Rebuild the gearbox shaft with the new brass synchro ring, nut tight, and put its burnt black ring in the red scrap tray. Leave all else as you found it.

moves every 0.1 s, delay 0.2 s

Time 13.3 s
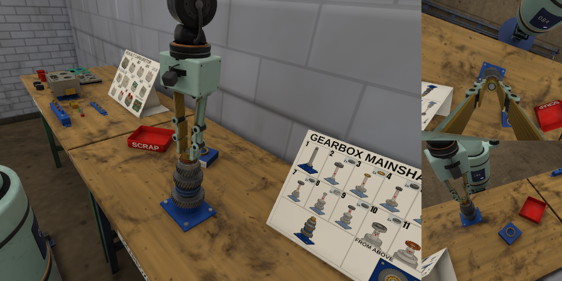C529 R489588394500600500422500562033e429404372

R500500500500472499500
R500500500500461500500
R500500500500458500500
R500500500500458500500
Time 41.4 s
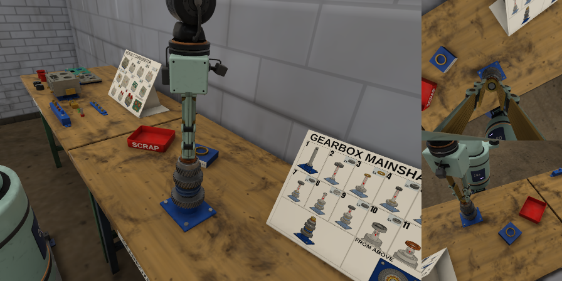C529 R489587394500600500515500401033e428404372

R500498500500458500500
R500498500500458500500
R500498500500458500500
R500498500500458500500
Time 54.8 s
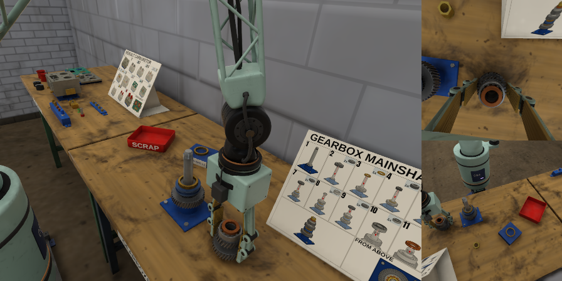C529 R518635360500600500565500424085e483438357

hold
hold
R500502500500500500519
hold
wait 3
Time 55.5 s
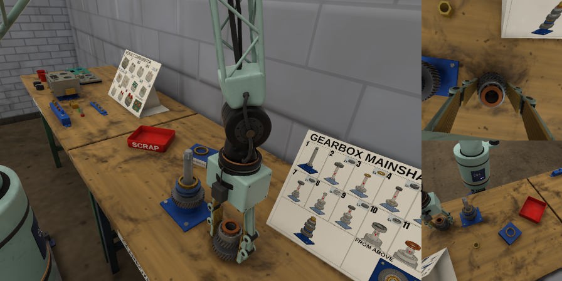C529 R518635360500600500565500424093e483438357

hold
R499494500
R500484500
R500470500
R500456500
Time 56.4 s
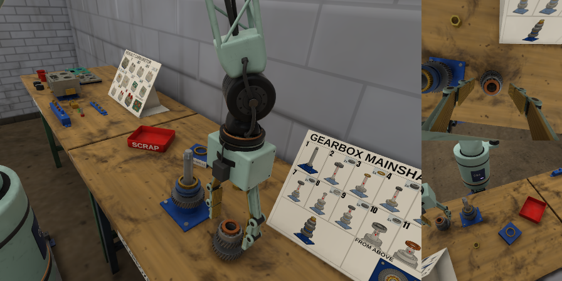C529 R518618360501600500565499424104e469426356

R491446510
R485450517
R477459526
R470470534
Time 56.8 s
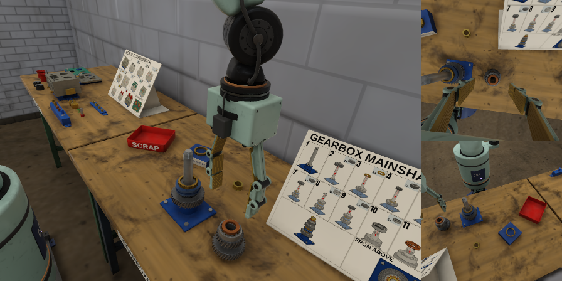C529 R516594362501600500565499424104e449412356

R465483540
R462493542
R462500541
R465504540
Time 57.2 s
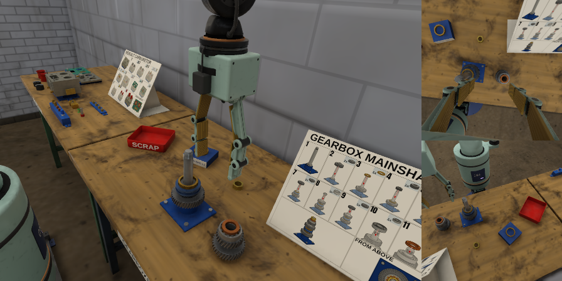C529 R505581375502600499565498424104e431404362

R471514532
R481529521
R490544511
R496553504
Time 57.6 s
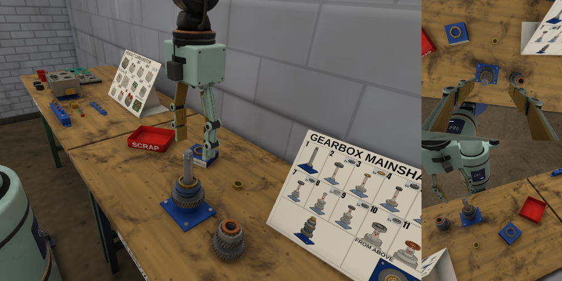C529 R491582391502600498565497424104e425402370

R499555501
R500551500
R499541500
R500529499
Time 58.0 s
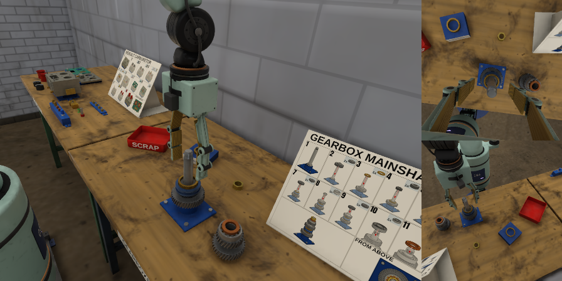C529 R489603394500600499565499424104e442411377

R500516499
R499506500
hold
hold
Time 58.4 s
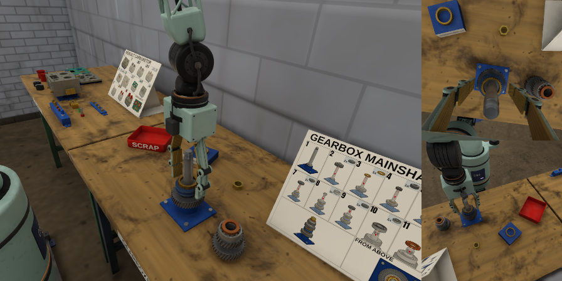C529 R489616394500600500565500424104e455419381

hold
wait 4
R501500500500500500460
R501500500500500500460
R500500500500500500460
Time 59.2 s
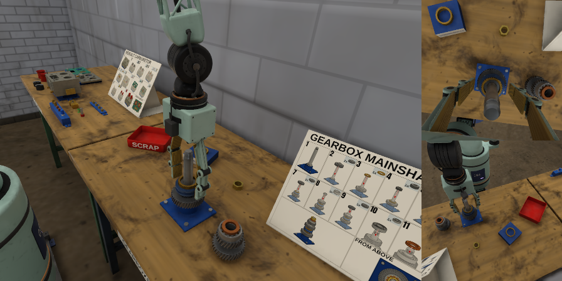C529 R489616394500600500565500424104e455419382

R499500500500500500460
R500500500500500500460
R500500500500500500460
R500500500500500500490
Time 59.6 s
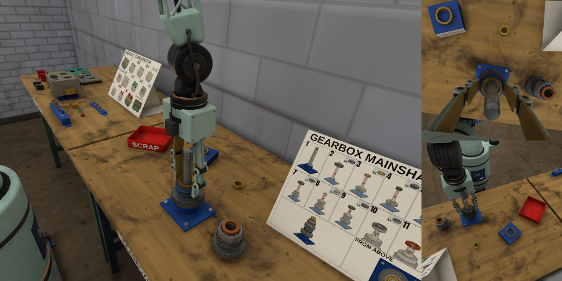C529 R489616394500600500565500424073e455419382

R500500500500500500490
R500496500500500500490
R500489500
R500479500
R500470500
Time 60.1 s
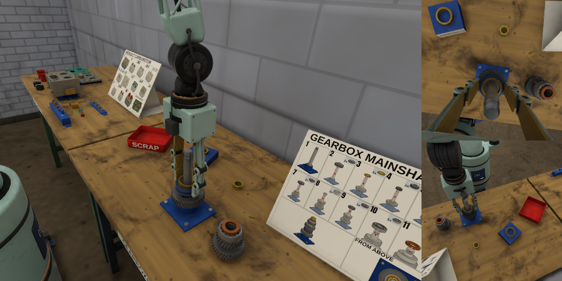C529 R489615394500600500565500424073e455419381

R500462500
R500457500
R500455500
R500455500
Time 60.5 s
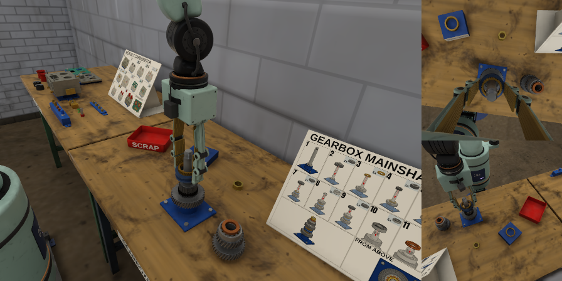C529 R489602394500600500565500424073e444412377

R500458501
R499463502
R495471508
R490479516
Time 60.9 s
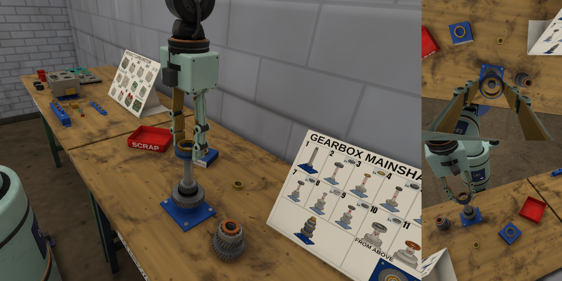C529 R489584394501600500565500424073e427403371

R483487525
R476494534
R472498540
R469500544
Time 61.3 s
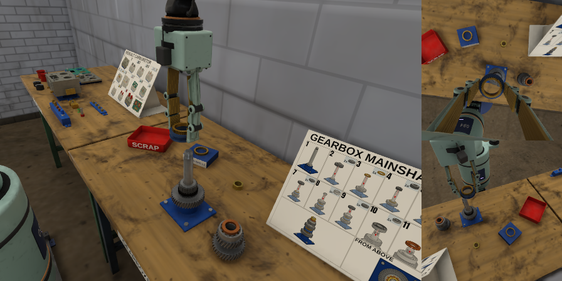C529 R483576402501600499565499424073e417400371

R470506542
R472514539
R476525534
R480535527
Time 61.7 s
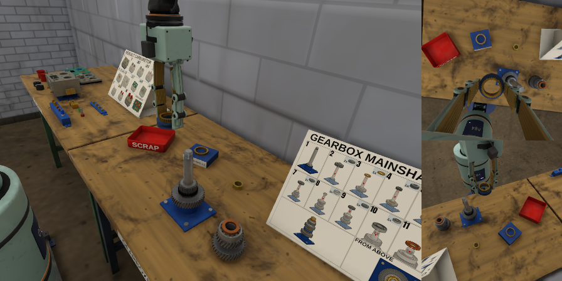C529 R472578420502600498565497424073e411399379

R486544519
R491549512
R495552506
R499554502
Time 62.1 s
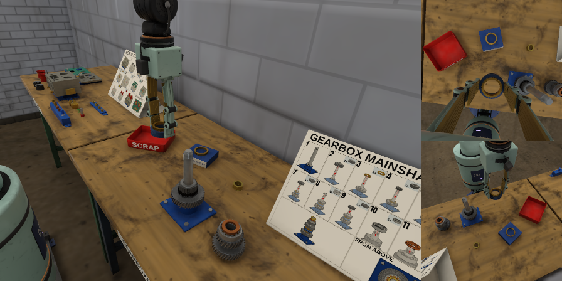C529 R464593431501600498565498424073e418405392

R500554499
R500553499
R500549499
R500543499
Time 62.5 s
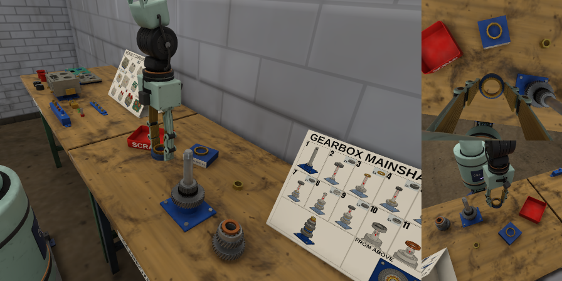C529 R463616432500600500565500424073e435417407

R500534499
R500524499
R501516499
R501512499
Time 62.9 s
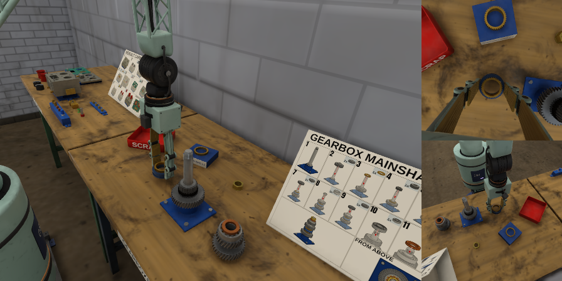C529 R464633432500600500565500424073e449431420

R500508500
hold
hold
hold
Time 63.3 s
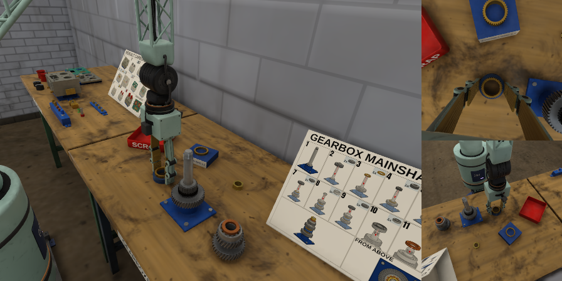C529 R464638432500600500565500424073e454436423

R500501500500500500519
hold
hold
hold
hold
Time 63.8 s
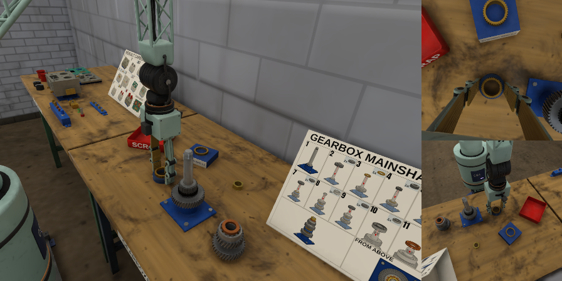C529 R464638432500600500565500424074e454436423

hold
R500498500
R500490500
R500480500
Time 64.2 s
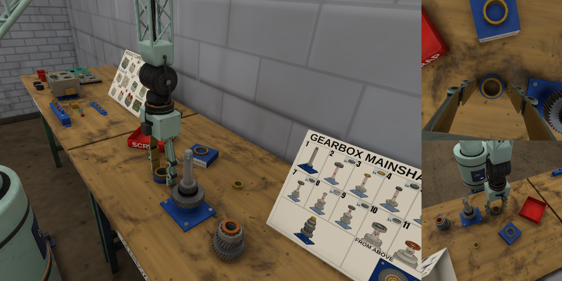C529 R464638432500600500565500424092e454436423

R500466499
R500455500
R500448500
R500447500
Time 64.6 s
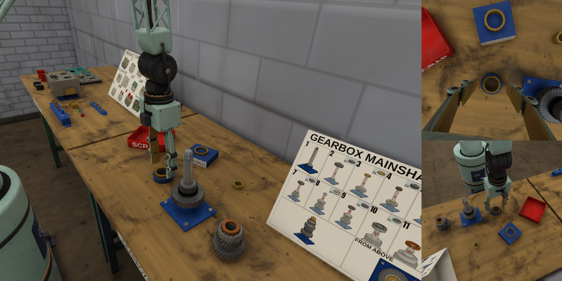C529 R464627432500600500565500424092e448429418

R501447499
R501447497
R505448493
R509450487
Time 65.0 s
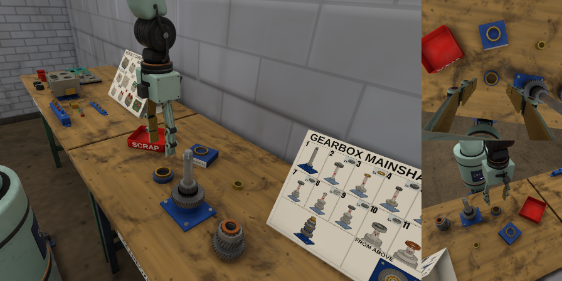C529 R464605431501600501565500424092e431413403

R515456478
R522465471
R527477463
R530488458
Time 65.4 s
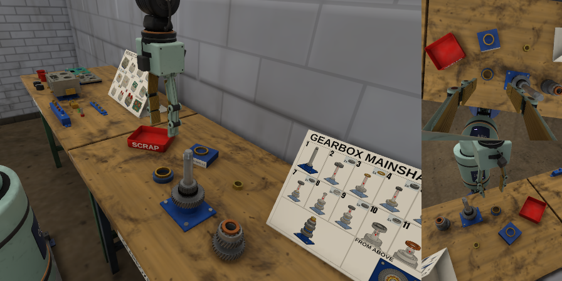C529 R468585425501600501565500424092e416403386

R532496456
R532500456
R528506460
R524513466
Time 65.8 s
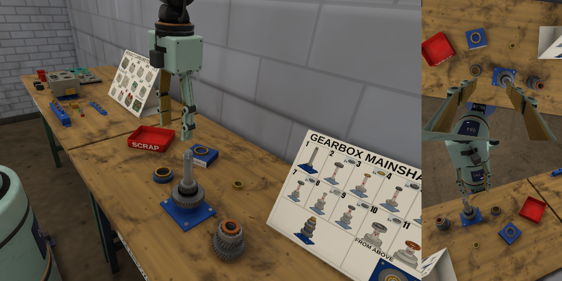C529 R480580407499600502565502424092e417400375

R516527478
R509540488
R503550496
R500553498
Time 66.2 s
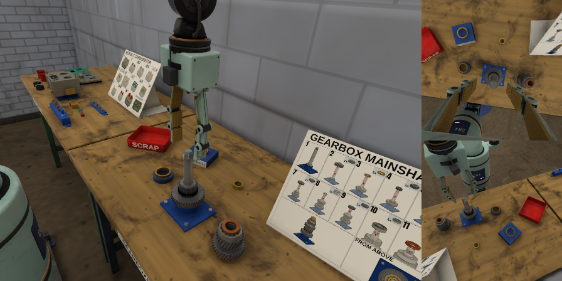C529 R488587395499600502565502424092e427403371

R500550500
R500543500
R499531500
R499521500
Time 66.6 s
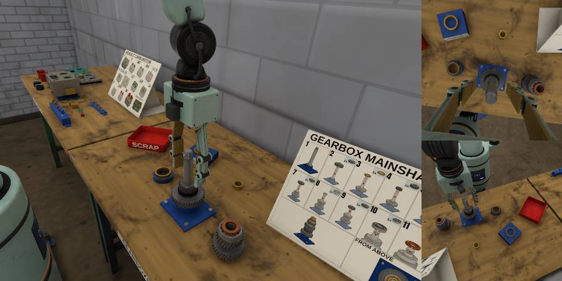C529 R489608394499600500565501424092e446413378

R500510500
hold
R500500500
hold
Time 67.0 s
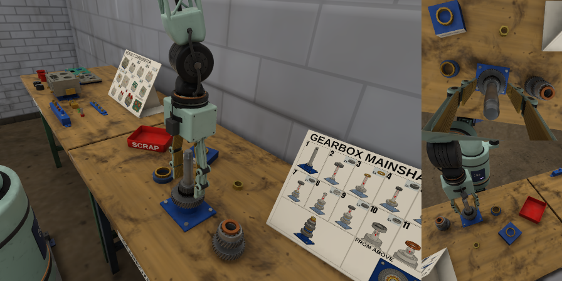C529 R489616394500600500565500424092e455419381

hold
hold
R500500500500500500460
R500500500500500500460
R500500500500500500460
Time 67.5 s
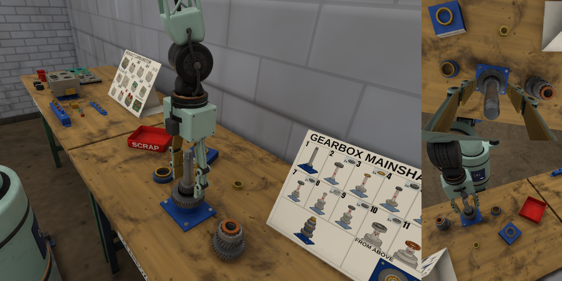C529 R489616394500600500565500424092e455419381

R500500500500500500460
R500500500500500500460
R500500500500500500460
R500500500500500500490
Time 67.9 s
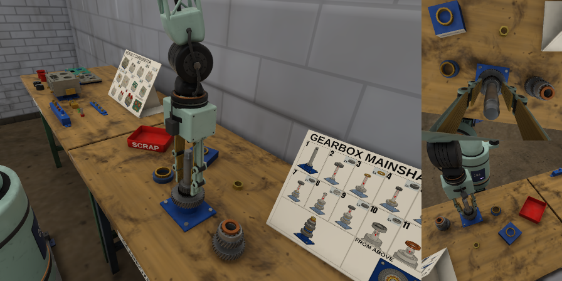C529 R489616394500600500565500424054e455419381

R500500500500500500490
R500500500500500500490
hold
R500495500
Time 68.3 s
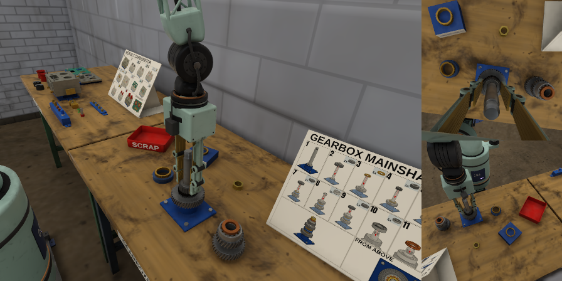C529 R489616394500600500565500424053e454419382

R500485500
R499474500
R500466500
R500464500
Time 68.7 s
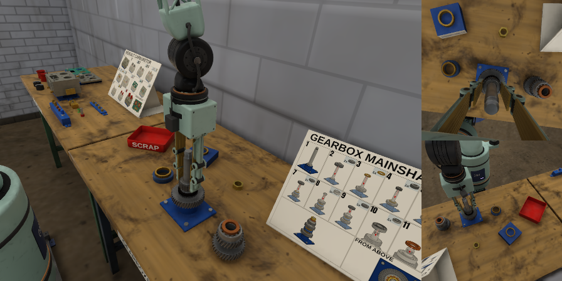C529 R489612394500600500565500424053e452417381

R500463500
R500463500
R500463500
R501463500
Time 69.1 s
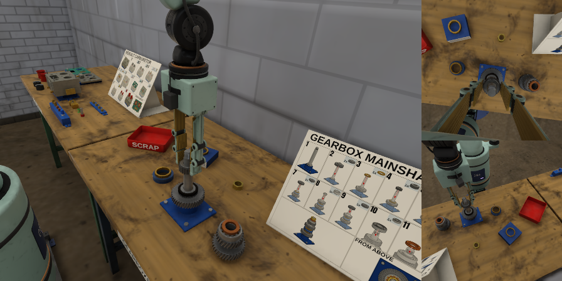C529 R489597394501600500565500424053e438409376

R501463500
R509467498
R523474496
R538484494
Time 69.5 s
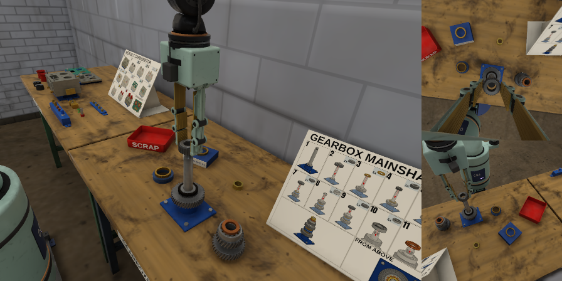C529 R489581394501600500565500424053e424402370

R549493492
R555500491
R556505490
R552513490
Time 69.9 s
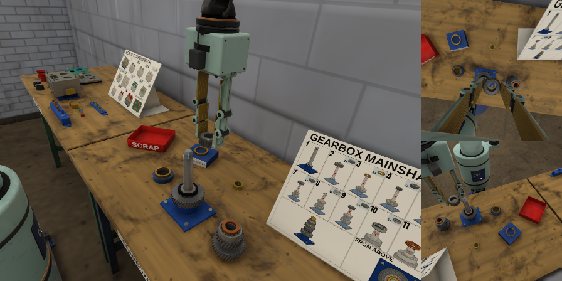C529 R505575391498600501565501424053e428403368

R547524491
R539537493
R528546495
R517552497
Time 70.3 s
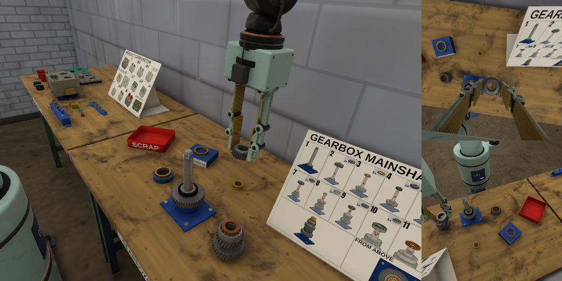C529 R526582387497600500565502424053e446411368

R508554498
R502555499
R499556500
R499555500
